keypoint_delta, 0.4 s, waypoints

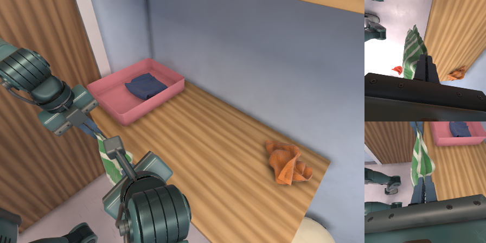R -106 376 210, -40 65 64, 67 -28 69, 4. L -222 393 332, 26 96 12, 67 -27 69, 3. Base. Camera 1475, 1 72 69, 100 -2 0

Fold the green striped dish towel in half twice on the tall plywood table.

R500500500497502497503499503 L500500500497502497503500503 B500500500
